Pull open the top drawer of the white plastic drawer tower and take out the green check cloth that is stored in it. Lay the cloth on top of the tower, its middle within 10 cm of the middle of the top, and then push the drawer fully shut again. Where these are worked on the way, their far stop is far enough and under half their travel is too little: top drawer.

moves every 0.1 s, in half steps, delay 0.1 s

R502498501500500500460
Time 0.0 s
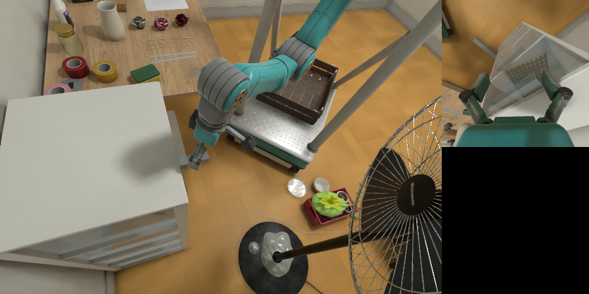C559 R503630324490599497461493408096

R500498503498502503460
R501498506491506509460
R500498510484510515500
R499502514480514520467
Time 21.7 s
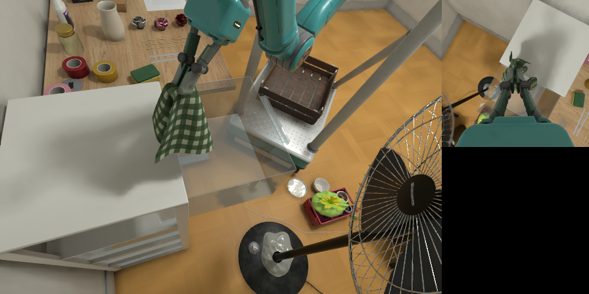C559 R492565319461582458426500568002

hold
hold
hold
R480500498500502500500
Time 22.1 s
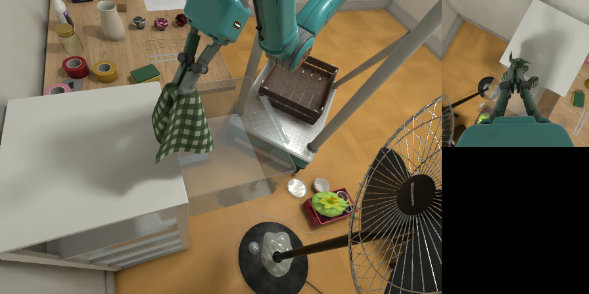C559 R492565319461582458426500568002

R455504490500504500500
R433506483500506500500
R417506482499506502500
R407512482497508500500
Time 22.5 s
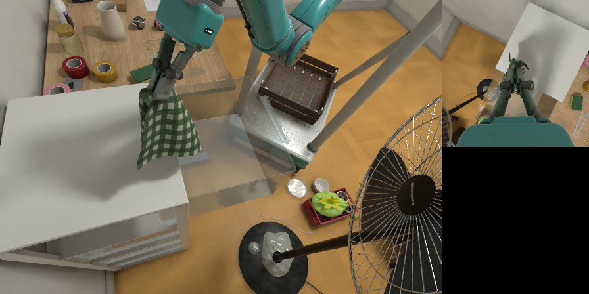C559 R478567315460582460429500570002

R405516485497508500500
R409526493498508503500
R413538501498508503500
R421550514498508503500
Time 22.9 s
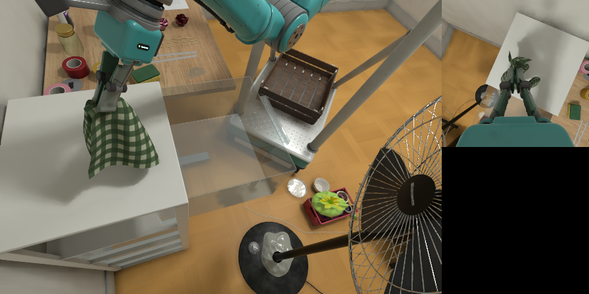C559 R457574312458582462433500574002

R429558523498508503500
R434564526498510503500
R437566529498510503500
R439568530496508505500
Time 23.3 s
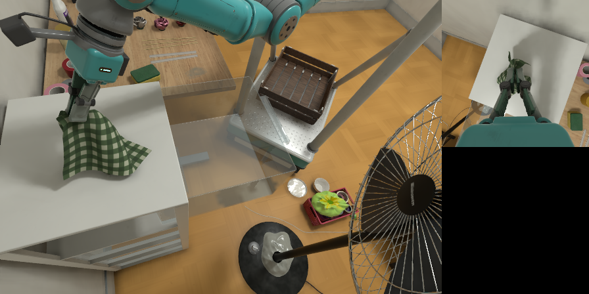C559 R442588317454581463438501579002

R443568530496508505500
R448564531498508506500
R452558529498506506500
R456558530496506505500
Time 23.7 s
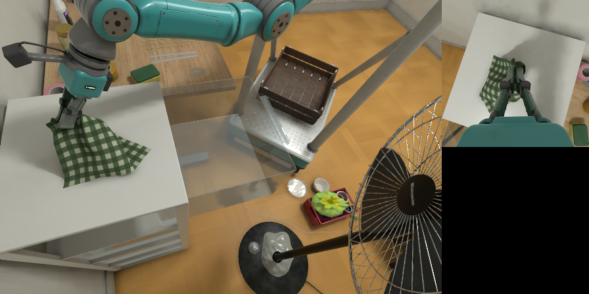C559 R429603323450579465442500581002

R458558531495506506500
R460558528495506506500
R462554529495506506500
R470542525496506505500
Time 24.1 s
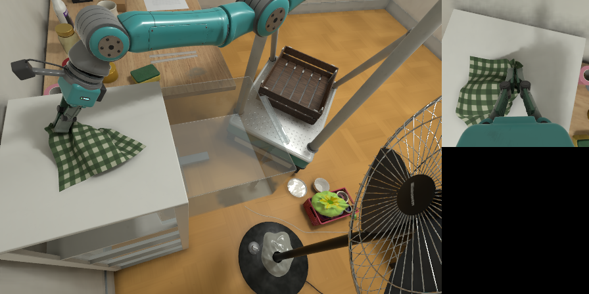C559 R420616329445576464445500584002

R480530518498504503500
R490514510
hold
hold
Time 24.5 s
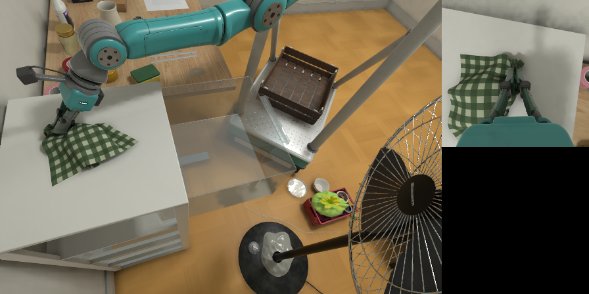C559 R417621331444575464447501585002

hold
hold
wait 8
R502498501499500502540
R502498501499500502540
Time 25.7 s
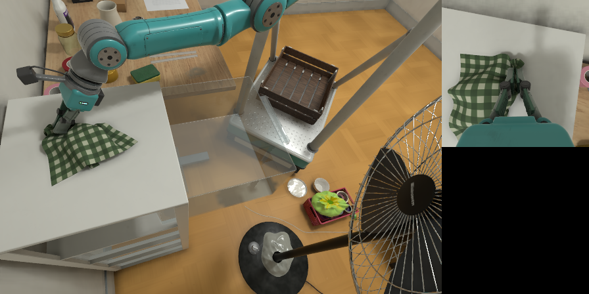C559 R417621331444574464447501585002

R500496503500500500540
R502496501500500500540
R502496501500502500540
R503496502500502500530
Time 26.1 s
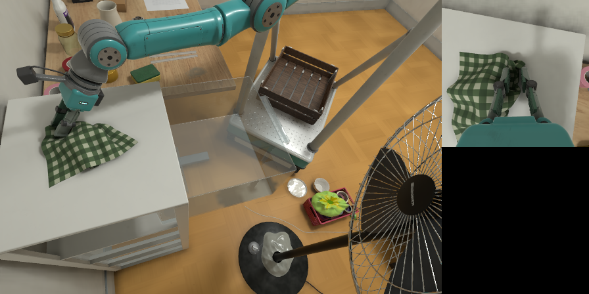C559 R417621332444575464447501585039

hold
hold
R504482501
R508460503
